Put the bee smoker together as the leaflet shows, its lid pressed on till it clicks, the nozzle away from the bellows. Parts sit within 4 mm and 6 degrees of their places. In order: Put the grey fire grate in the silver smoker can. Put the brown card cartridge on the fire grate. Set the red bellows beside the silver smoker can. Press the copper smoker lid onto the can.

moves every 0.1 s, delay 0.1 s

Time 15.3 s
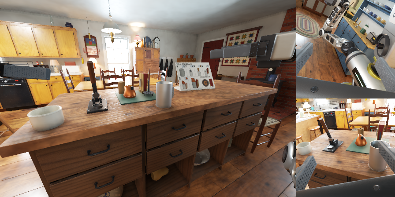C519 R548496335427507568567486573110e602563302 L455503285600507498500468405110e393561249

hold
R500498500 L500498500
R500494500e500494500 L500494500e500494500
R500488500e499488500 L500488500e500488500
R500482500e499483500 L500482500e500482500
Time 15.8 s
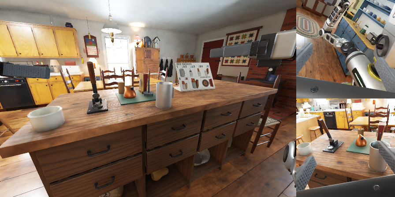C519 R548495335427507568567486573110e602563302 L455502285600507498500468405110e393561249

R500478500e501477500 L500478500e500478500
R500473500e504472498 L500473500e500474502
R500475500e503475499 L500475500e500476501
R500479500e500479500 L500479499e500479500
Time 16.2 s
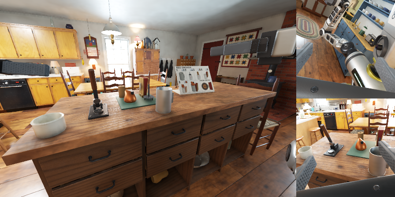C519 R548494335427507568567485573110e603562302 L455501285600507498500468405110e393560250

R500480500e499481500 L500480500e500480500
R500479500e499479500 L500479500e500479500
R500479499e499479501 L500479500e500479500
R500479500e500479500 L500480500e500479500
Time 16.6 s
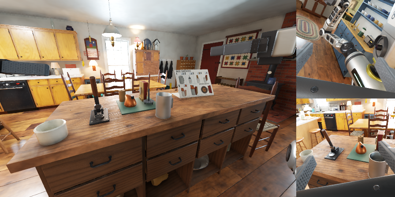C519 R548494335427507568567486573110e603562302 L455501285600507498500468405110e393560250

R500479500e500479500 L500479500e500479500
R500479500e500480500 L500480500e500480500
R500479500e500479500 L500479500e500479500
R500479500e500479500 L500479500e500479500
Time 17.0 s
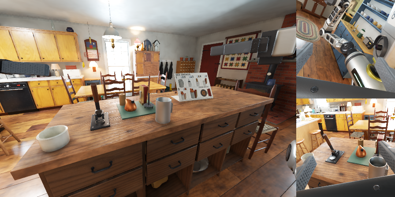C519 R548494335427507568567486573110e603562302 L455501285600507498500468405110e393560250

R500479500e500479500 L500479500e500479500
R500480500e500480500 L500480500e500480500
R500481500e499481500 L500481500e500481500
R500485500e496486502 L500485500e500483498
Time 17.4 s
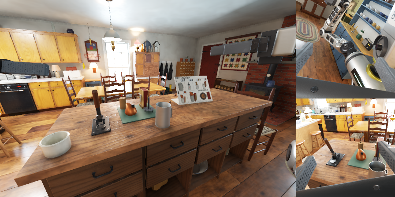C519 R548494335427507568567486573110e603562302 L455501285600507498500468405110e393560250

R500491500e496492502 L500491500e500489498
hold
hold
hold
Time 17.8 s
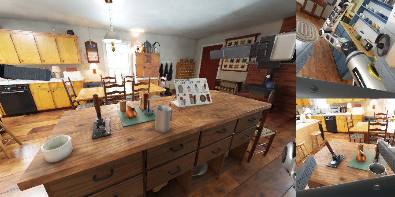C519 R548496335427507568567485573110e602563302 L455503285600507498500468405110e393561249

hold
R500499500
L500499500 B501500500
B508500499
B519500499
B532500498
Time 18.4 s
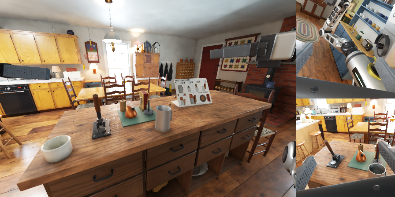C519 R548496335427506568567485573110e602563303 L455503285600507498500468405110e393561250

B543500497
B552500497
B559500497
B563500496
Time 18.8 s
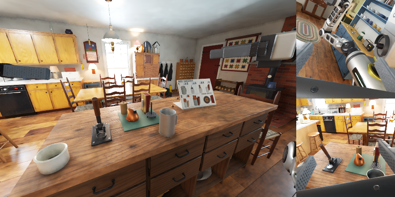C519 R548496335427507568567485573110e602563302 L455503285600507498500468405110e393561250

B565499495
B565499496
B562500496
B557500496
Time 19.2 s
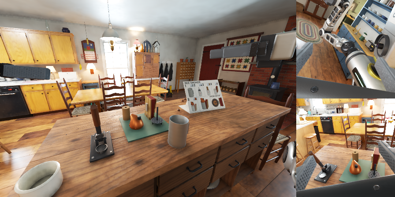C519 R548496335427507568567486573110e602563302 L455503285600507498500468405110e393560249

B550500497
B541500498
B530500498
B519500498
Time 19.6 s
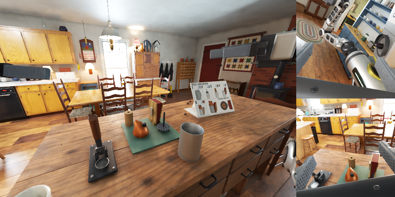C519 R548496335427507568567486573110e602563301 L455503285600507497500468405110e393560249

hold
hold
hold
hold
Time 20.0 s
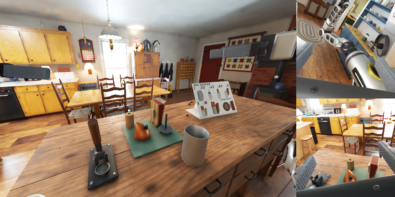C519 R548496335427507568567486573110e602563302 L455503285600507497500468405110e393560249

hold
hold
hold
R501511511497502498492
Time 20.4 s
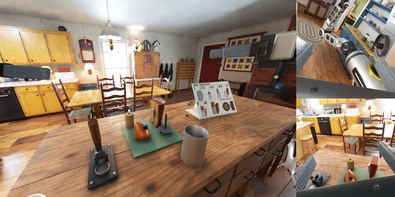C519 R548496335427507568567486573110e602563302 L455503285600507498500468405110e393560249

R502523523494505496479
R503533533491507495500
R504538537489508494487
R502541539489508493500
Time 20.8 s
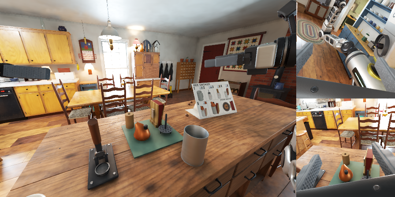C519 R549504343432515571570488570089e601566301 L455503285600507498500468405110e393560249

R500541538489509493487
R498541537488509493500
R496541536488509494488
R493541535488509494500
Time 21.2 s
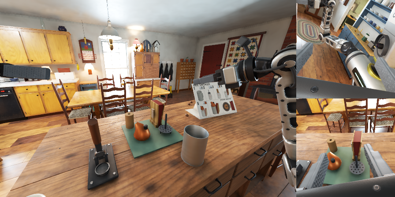C519 R549522360443535575577492563063e602569299 L455503285600507498500468405110e393560249

R489541534488510495493
R486540532489510495500
R484539530489509496496e498482510
R483539528488509496500e482497522
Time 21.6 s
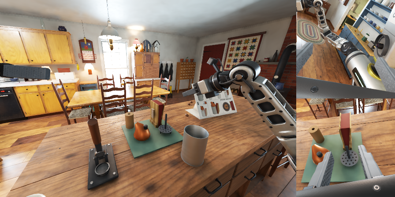C519 R544540375457552574585495553044e605563299 L455503285600507498500468405110e393560249

R479540528488510496500e469509530
R475539527488510497500
R474537525488509497500
R477531520490508497500
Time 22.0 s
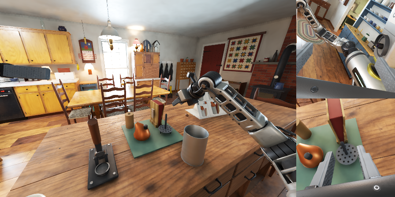C519 R536557387471568568591499541040e594564310 L455503285600507498500468405110e393560249

R481525515492507498500
R489514509495504499500
R496504503
hold
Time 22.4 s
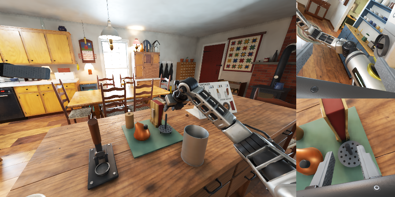C519 R528568394479577561595500532040e581567317 L455503285600507498500468405110e393560249

hold
R500500500
hold
R499504504
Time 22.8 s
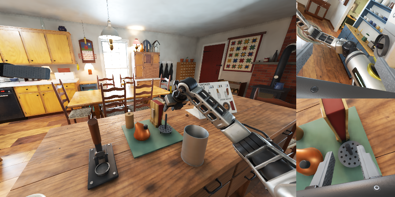C519 R528568394479577561595500532040e581567317 L455503285600507498500468405110e393560249

R497513510
R496522516
R495527518
R496525515
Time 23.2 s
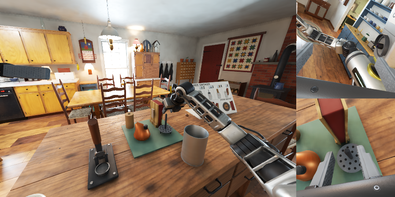C519 R527575399479577561595500532040e580568318 L455503285600507498500468405110e393560249

R497521509
R498514505
R499506502
hold
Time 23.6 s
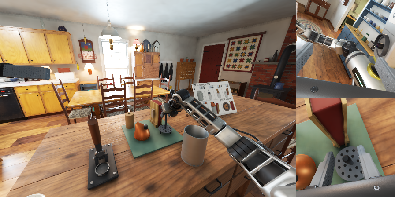C519 R525583402479577561595500532040e577571317 L455503285600507498500468405110e393560249

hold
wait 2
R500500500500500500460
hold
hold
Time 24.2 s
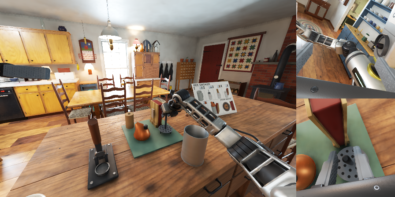C519 R525583402479577561595500532013e577571317 L455503285600507498500468405110e393560249

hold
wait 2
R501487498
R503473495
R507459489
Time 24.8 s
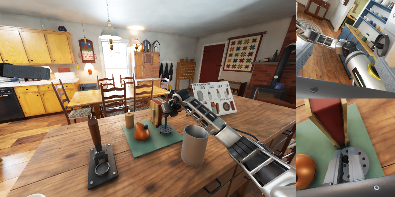C519 R525581402479577561595500532011e577570318 L455503285600507498500468405110e393560249

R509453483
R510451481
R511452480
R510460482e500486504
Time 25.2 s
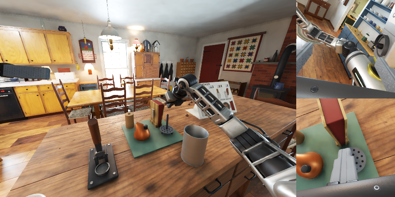C519 R529562396479576561595500532000e580563319 L455503285600507498500468405110e393560250

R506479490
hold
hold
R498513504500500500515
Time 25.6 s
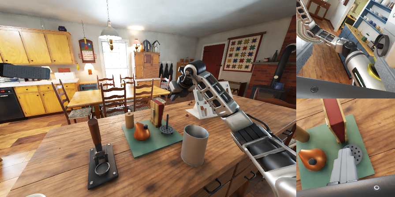C519 R532551391479576561595500532000e580559320 L455503285600507498500468405110e393560250

R496526508500501500538
R495539513
R494546515
R494547515500501500500
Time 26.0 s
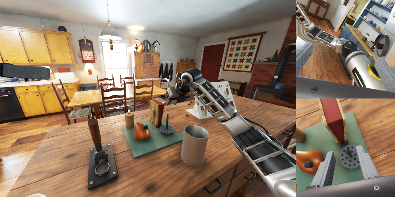C519 R530561394480577561595500531038e580563319 L455503285600507498500468405110e393560250

R494543514
R495535511
R497525507500500500503
R499512504
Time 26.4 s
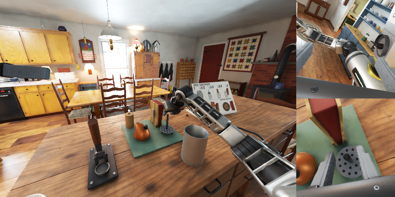C519 R528579400480577561595500531038e580570317 L455503285600507498500468405110e393560249

R500504501
hold
hold
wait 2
R500500500500500500460
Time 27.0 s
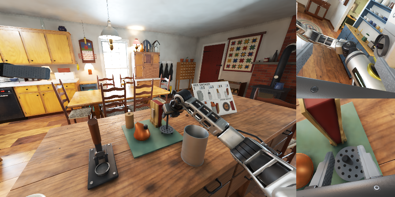C519 R528583401481577561595500530041e579571316 L455503285600507498500468405110e393560249

hold
hold
hold
hold
